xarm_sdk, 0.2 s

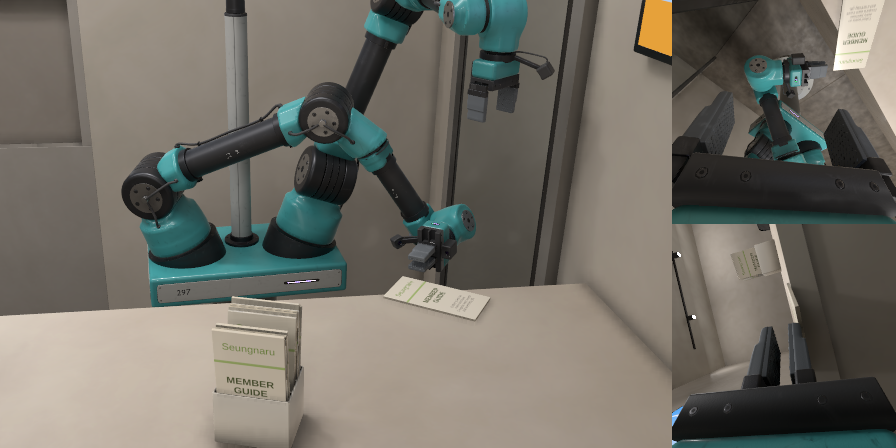R 438 315 24, 71 -70 -9, -3 10 -99, 13. L 419 454 340, -1 0 -100, 54 -84 0, 94. Camera 1820 -218 733, -89 23 -39, 24 97 2
right.set_servo_cartesian([437.7, 314.9, 24.5, -95.4, 3.0, -134.8])
right.set_gripper_position(115)
left.set_servo_cartesian([419.2, 454.1, 339.7, -179.8, 0.5, 32.9])
left.set_gripper_position(850)

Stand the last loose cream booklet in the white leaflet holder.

right.set_servo_cartesian([436.4, 318.0, 3.5, -90.6, -0.1, -130.6])
left.set_servo_cartesian([419.1, 454.2, 339.7, -179.8, 0.5, 32.9])
